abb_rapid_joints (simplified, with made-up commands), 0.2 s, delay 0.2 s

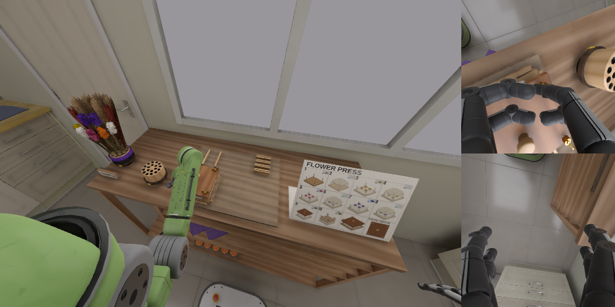R joints 66 -26 95 47 115 154 36, 236 -553 153, 0 0 -100, 98 22 0, 126, tips 18 -74 147, 18 74 147, -18 74 147, -18 -74 147. L joints 11 -22 74 60 24 -133 -82, 462 374 105, 0 42 -91, 38 84 39, 0, tips 0 -2 145, 18 -11 108, -18 -11 108, -18 11 109. Torso joints 761. Base. Camera 112 19 752, 69 18 -70, 25 -97 0
T_ROB_R: MoveAbsJ [66.4,-26.3,94.6,46.7,114.9,154.0,35.7], v10, fine, tool0;
T_ROB_R: g_MoveTo 126.1;
T_ROB_R: Set_thumb [18.4,-73.9,146.7];
T_ROB_R: Set_index [18.4,73.7,146.7];
T_ROB_R: Set_middle [-18.4,73.7,146.7];
T_ROB_R: Set_ring [-18.4,-73.7,146.7];
T_ROB_L: MoveAbsJ [10.7,-22.3,73.8,59.9,23.6,-132.8,-82.4], v10, fine, tool0;
T_ROB_L: g_MoveTo 0.0;
T_ROB_L: Set_thumb [0.0,-2.3,145.3];
T_ROB_L: Set_index [18.4,-11.3,108.4];
T_ROB_L: Set_middle [-18.4,-11.1,108.2];
T_ROB_L: Set_ring [-18.4,11.1,108.8];
Set_torso [761.4];
Set_base [0.0,0.0,0.0];

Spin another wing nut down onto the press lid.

T_ROB_R: MoveAbsJ [66.3,-26.3,94.6,46.7,114.8,154.0,35.7], v10, fine, tool0;
T_ROB_R: Set_index [18.4,73.6,146.7];
T_ROB_R: Set_middle [-18.4,73.6,146.7];
T_ROB_R: Set_ring [-18.4,-73.6,146.7];
T_ROB_L: MoveAbsJ [13.9,-20.9,72.4,60.0,22.8,-131.2,-86.3], v80, fine, tool0;
T_ROB_L: Set_thumb [-0.2,-1.5,145.7];
T_ROB_L: Set_index [18.4,-11.1,108.2];
T_ROB_L: Set_middle [-18.4,-11.4,108.8];
T_ROB_L: Set_ring [-18.4,11.2,108.7];
Set_base [0.1,0.0,0.0];
